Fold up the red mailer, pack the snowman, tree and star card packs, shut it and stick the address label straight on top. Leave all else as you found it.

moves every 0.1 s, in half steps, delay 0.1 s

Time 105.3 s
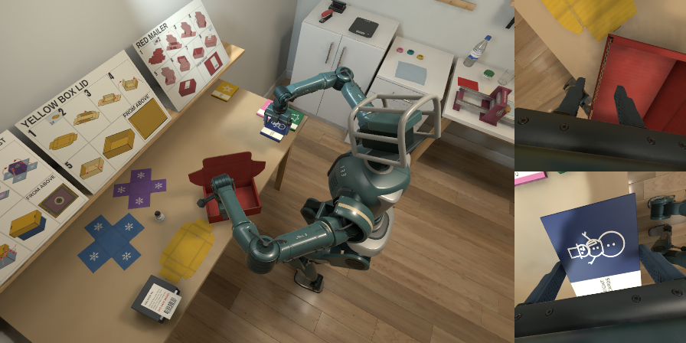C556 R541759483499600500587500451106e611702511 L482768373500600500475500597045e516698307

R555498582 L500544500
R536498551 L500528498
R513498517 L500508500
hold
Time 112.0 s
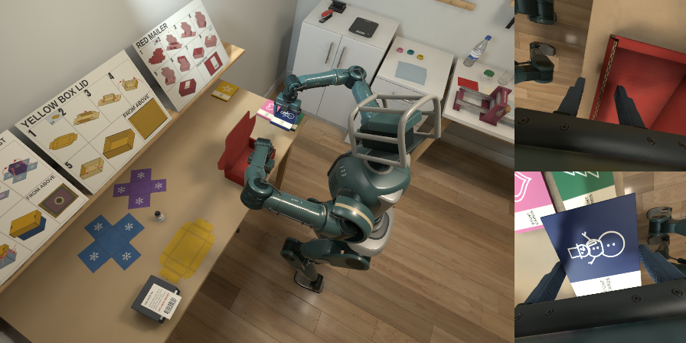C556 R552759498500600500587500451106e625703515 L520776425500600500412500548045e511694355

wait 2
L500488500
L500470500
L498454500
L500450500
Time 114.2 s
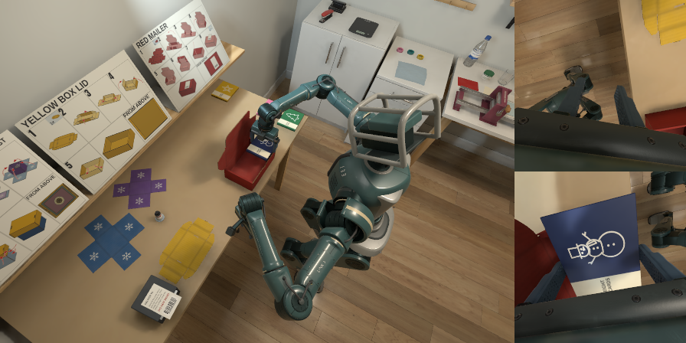C556 R522760452501600500587499451106e586702494 L506747343500600501446499584045e537707277

R457502429e452496438
R479502467
hold
hold
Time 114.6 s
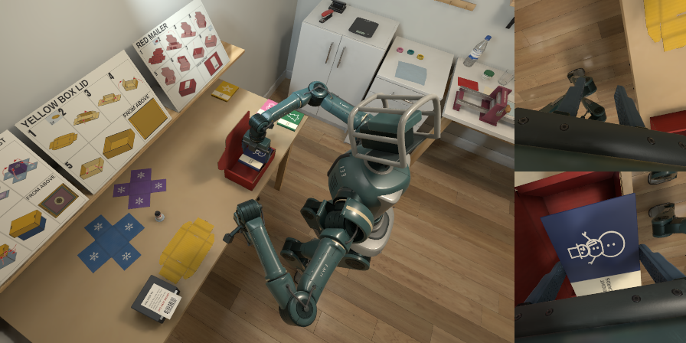C556 R514761440500600500587500451106e576702482 L505747339500600500448500585045e541711275

R500498500500498500500
hold
hold
R481510512
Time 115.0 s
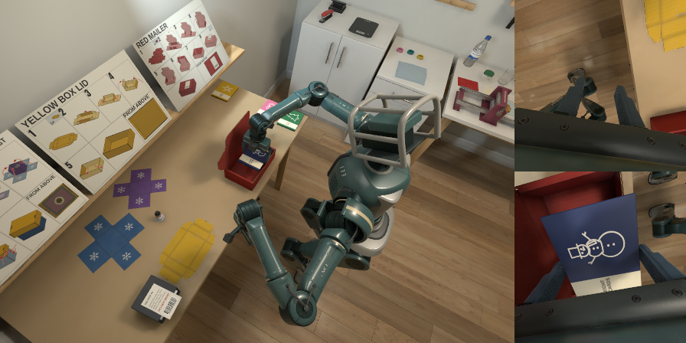C556 R514761440500600500588500452106e576702482 L505747339500600500448500585045e541711275

R465524521
R470538516
R486546507
R495550503
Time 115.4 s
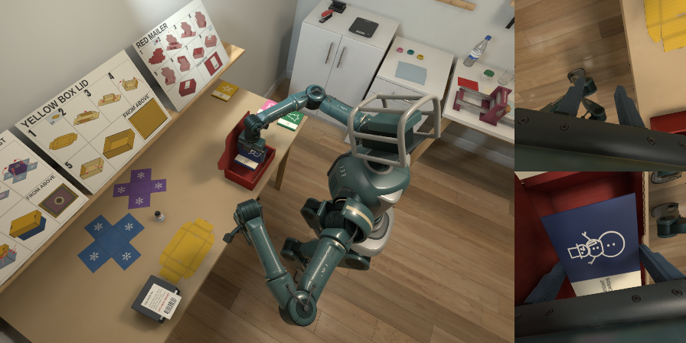C556 R509766443500600500588500452106e574705480 L505747339500600500448500585045e541711275

R500552502
R500552500
R500550500
R498550500
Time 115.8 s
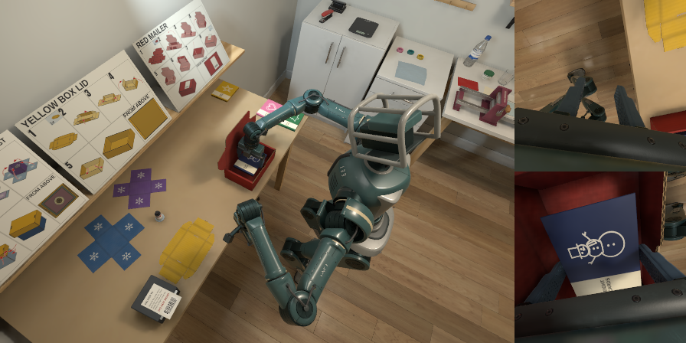C556 R509778443500600500588500452106e573710480 L505747339500600500448500585045e541711275

R500548500
R500538500
R500522500
R500512500
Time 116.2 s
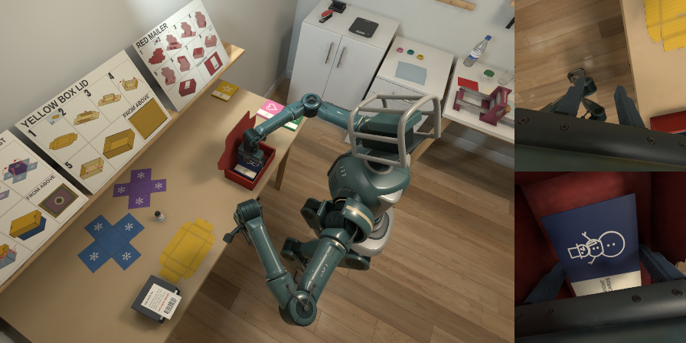C556 R509787443500600500588500452106e572716479 L505747339500600500448500585045e541711275

hold
hold
R500500500500500500510
hold
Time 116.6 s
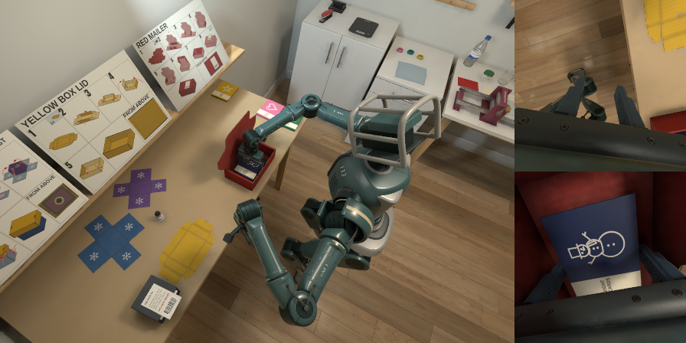C556 R509787443500600500588500452106e572716479 L505747339500600500448500585045e541711275

hold
hold
R500498500
R500484500
R500466500
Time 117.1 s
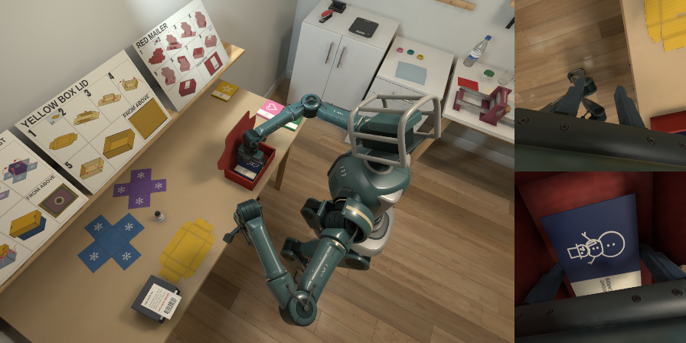C556 R509787443500600500588500452110e572716479 L505747339500600500448500585045e541711275

R500442500
R502424500
R504414499
R509412498502502502500
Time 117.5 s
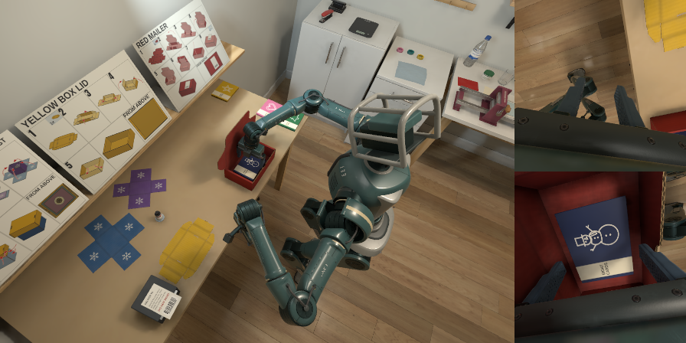C556 R509774443500600500588500452110e573711480 L505747339500600500448500585045e541711275

R524414501503504505500
R542420515506508508500
R558450554508512508500
R563482592508512508500e577476579
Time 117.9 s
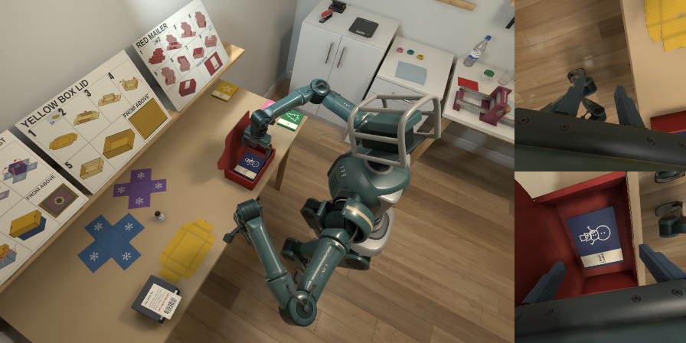C556 R515756445495600503586506448110e577700484 L505747339500600500448500585045e541711275

R567500613506512508500e590488584
R566504615506512508500
R567504613506512508500
R567504613508512508500
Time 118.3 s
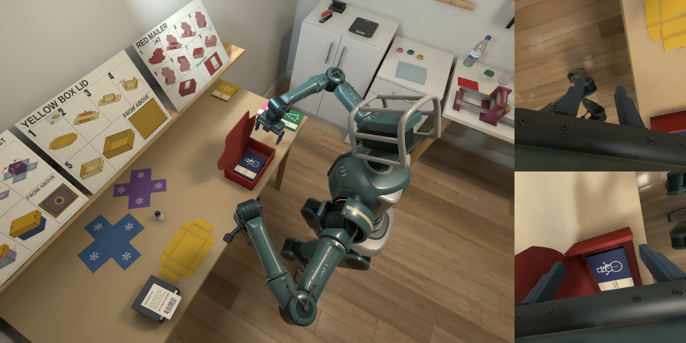C556 R529756468489599509580514441110e595697501 L505747339500600500448500585045e541711275

R566504615508510508500
R565504613506510508500
R565504613506512508500e606512532
R565504613508512508500
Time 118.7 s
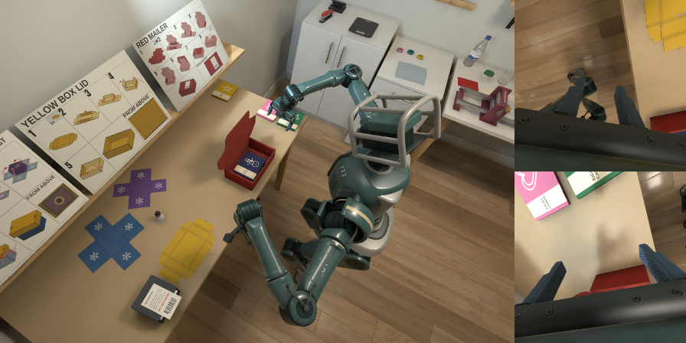C556 R545757495483597516573523436110e624701514 L505747339500600500448500585045e541711275

R567504613508512508500
R565508611508512508500
R558520607506510508500
R546538596506508508500
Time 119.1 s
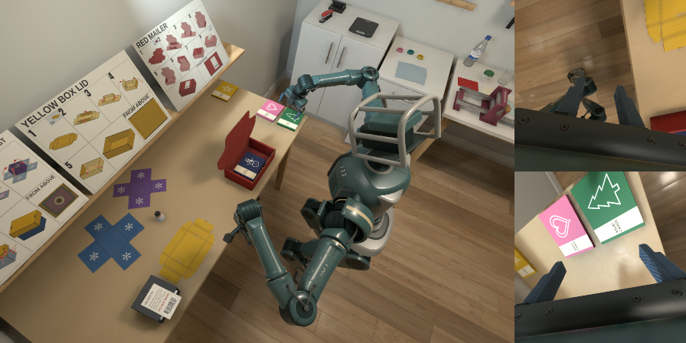C556 R557758516479595522566531432110e640705516 L505747339500600500448500585045e541711275

R524566569503506505500
R499582539e498516502
R492558517e489506502
R495520503502500500500
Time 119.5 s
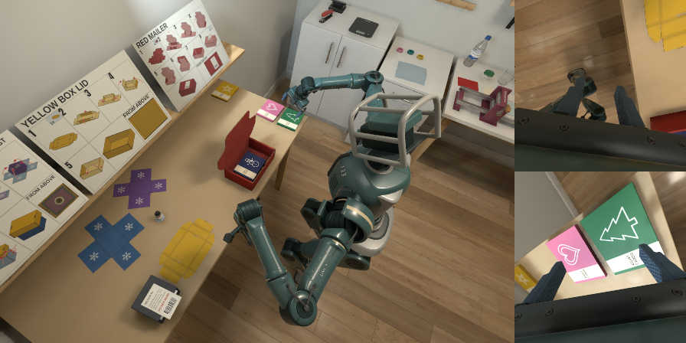C556 R561772529477594524563533430110e648710516 L505747339500600500448500585045e541711275

hold
R500498500
R500504502
R497522505
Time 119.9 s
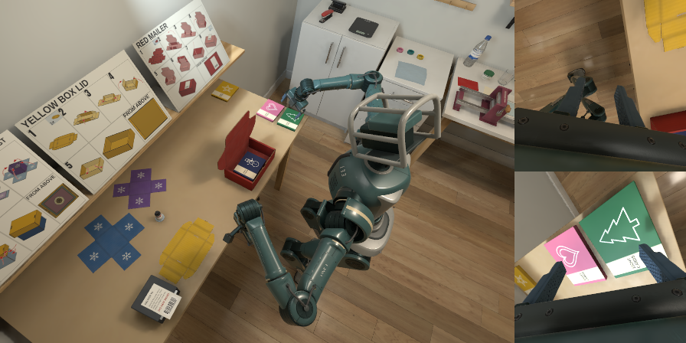C556 R561773529477594525563534430110e647710517 L505747339500600500448500585045e541711275

R492542508
R494544507
R498532502
R500516500
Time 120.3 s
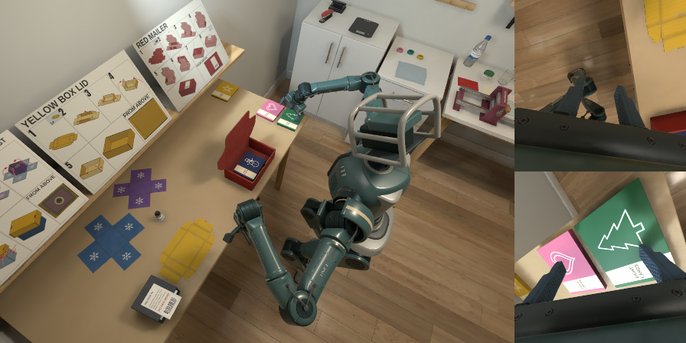C556 R560780530477594525563534430110e645712517 L505747339500600500448500585045e541711275

hold
hold
R512510494
R522506486500498500500
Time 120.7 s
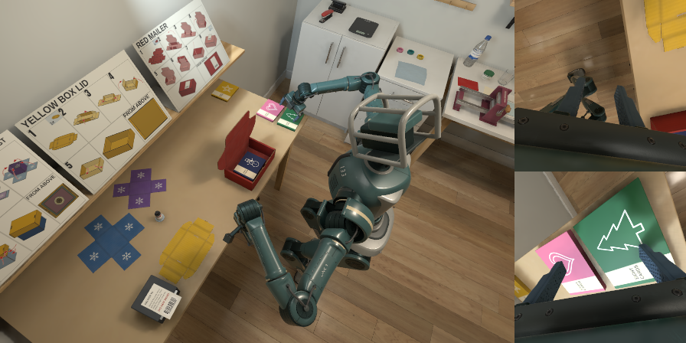C556 R560780530477594525563533430109e645712517 L505747339500600500448500585045e541711275

R523488487499484496500
R519468488495466493500
R530462474492454490500
R544474459490450488500
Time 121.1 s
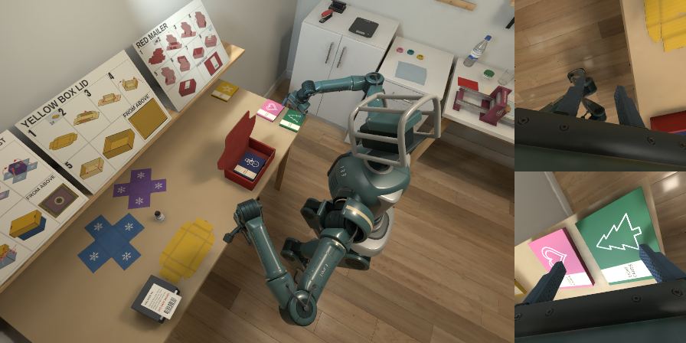C556 R565776527478596518575529441110e650712516 L505747339500600500448500585045e541711275

R534488469492466490500
R513498487
hold
R500502500500500500500
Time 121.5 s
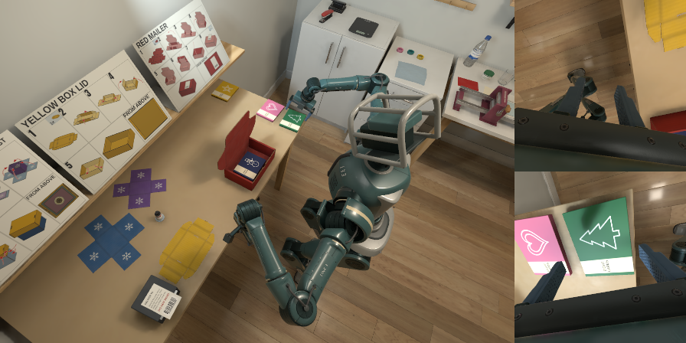C556 R570774522480597510587522456110e655712515 L505747339500600500448500585045e541711275

hold
R500506500
R498532500
R498556498500498500500
R498552500
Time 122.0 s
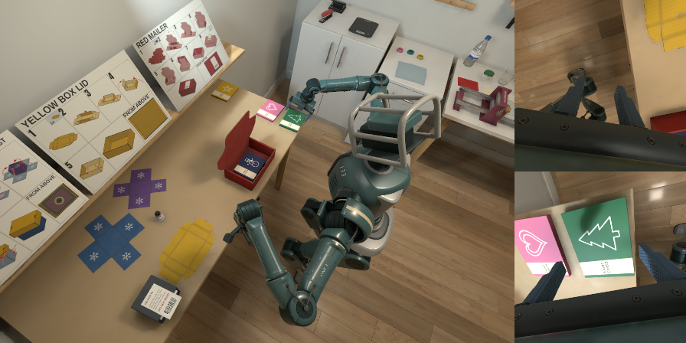C556 R570778522480597510587522456110e654713516 L505747339500600500448500585045e541711275

R496532501
R489516504498500498500e479494503
R484508507497500493500
R486508507494500488500
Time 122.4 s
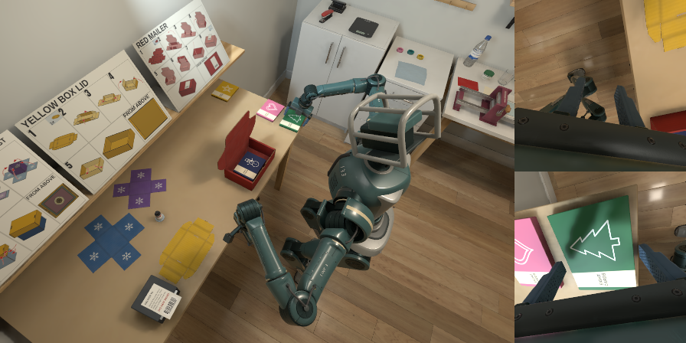C556 R569785522481598509588521457110e650712516 L505747339500600500448500585045e541710275

R490510506493500484500
R491508504491500484500
R494508501491500486500
R496508501493500486500
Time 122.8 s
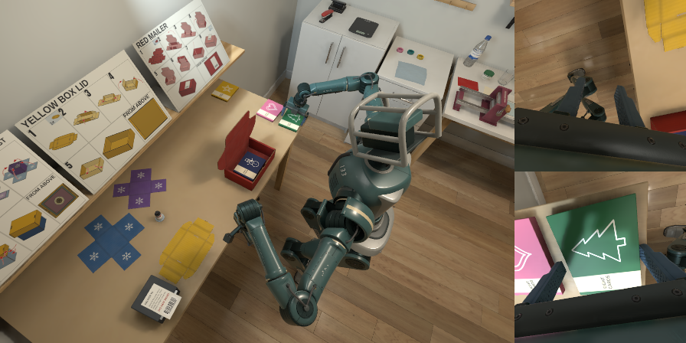C556 R567786523491599505589510456110e644712517 L505747339500600500448500585045e541710275

R498508502495500487500
R498506500496500491500
hold
hold
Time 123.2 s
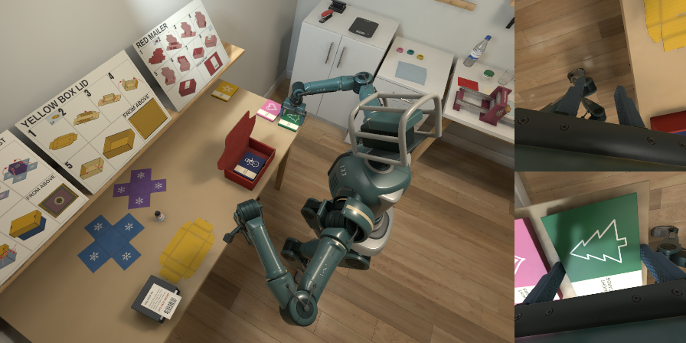C556 R566788523500600500590500456110e637713517 L505747339500600500448500585045e541710275

hold
R500500502500500500496
hold
R500500500500500500496
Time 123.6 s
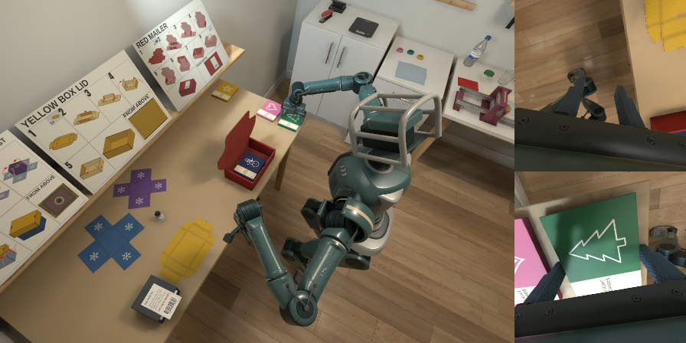C556 R566788524500600500590500456108e637713517 L505747339500600500448500585045e541710275

hold
R500500500500500500496
hold
hold
R500500500500500500506
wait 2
R500474500
R502446498
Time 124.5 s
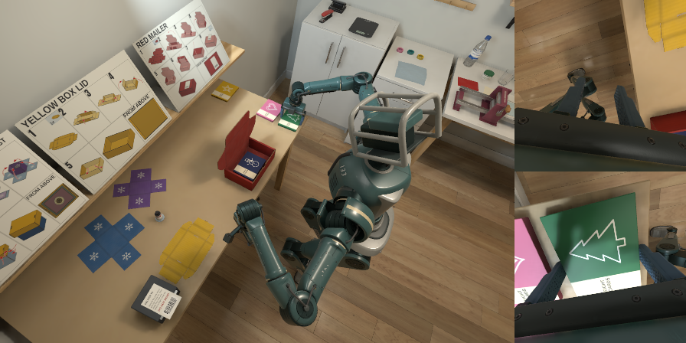C556 R566788524500600500590500456106e637713517 L505747339500600500448500585045e541710275

R507420497
R514408493e523470497
R530406484
R543414471
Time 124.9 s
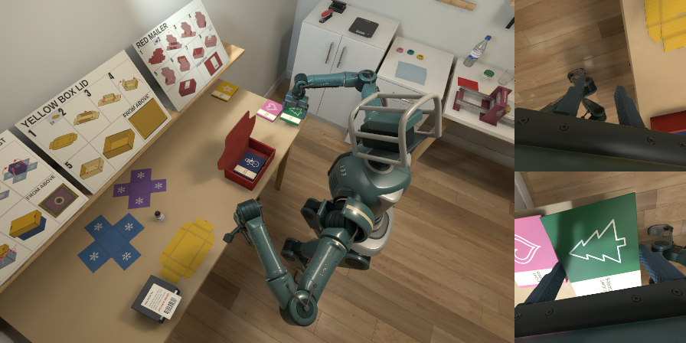C556 R567773523500600500590500456106e641708517 L505747339500600500448500585045e541710275

R534428448500502500500
R513446425
R473472412
R438492404
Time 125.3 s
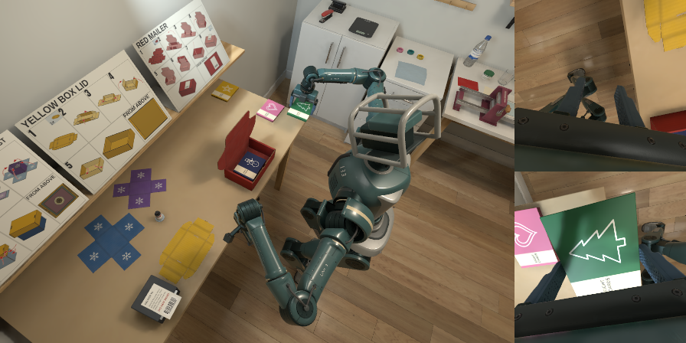C556 R574758513499600500589501455106e648705516 L505747339500600500448500585045e541711275

R421504402500502500500e402472497
R419506402500502500500e398474489
R419506404e396476481
R419508404e394480472
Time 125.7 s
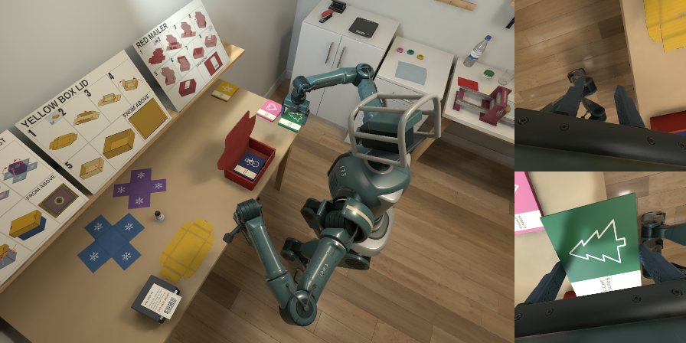C556 R557757490501600500589500454106e624699514 L505747339500600500448500585045e541711275

R419506404500502502500
R419506404
R419506404
R421506404
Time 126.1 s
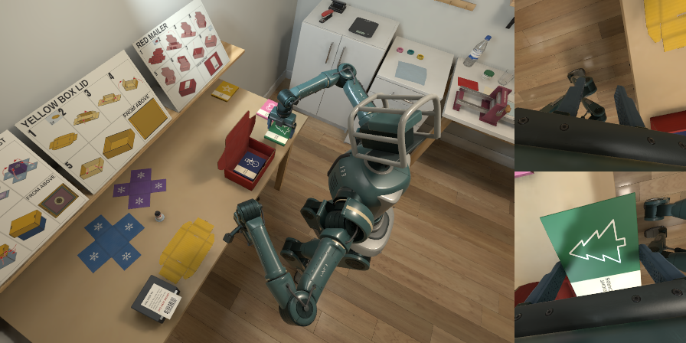C556 R542758472501600500588500453106e607697508 L505747339500600500448500585045e541711275

R421506404500502502500
R421504404
R419504404
R426506412e429504416
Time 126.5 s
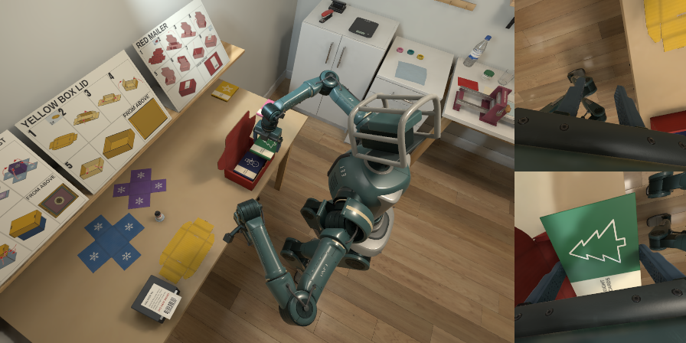C556 R523760449501600500588500452106e581698488 L505747339500600500448500585045e541711275

R453504444
hold
hold
hold
